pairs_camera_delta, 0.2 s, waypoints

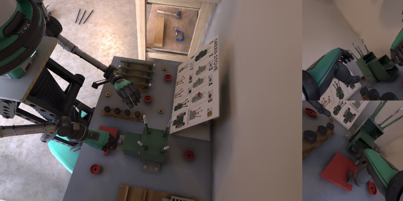R -198 190 873, 12 50 86, 98 8 -18, 16, tips 17 25 106, 17 69 108, 6 44 74, -10 40 66, -21 39 60. L -88 20 855, 51 86 1, -25 14 96, 60, tips 15 -9 124, 21 -85 126, 4 -85 125, -12 -85 122, -27 -87 110. Base. Camera 883, 2 -49 -87

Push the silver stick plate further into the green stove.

R: position x=+4 y=+1 z=+0 grip=+1 thumb thumb_x=+0 thumb_y=+0 thumb_z=+0 index index_x=+0 index_y=+1 index_z=+0 middle middle_x=+0 middle_y=+0 middle_z=+0 ring ring_x=+0 ring_y=+0 ring_z=+0 little little_x=+1 little_y=+0 little_z=+0 | L: position x=+0 y=+0 z=+0 grip=-1 thumb thumb_x=+0 thumb_y=+1 thumb_z=+0 index index_x=+0 index_y=+0 index_z=+0 middle middle_x=+0 middle_y=-1 middle_z=+0 ring ring_x=+0 ring_y=+0 ring_z=+0 little little_x=+0 little_y=+0 little_z=+0 | base forward=+0 left=+0 turn_left=+0.0
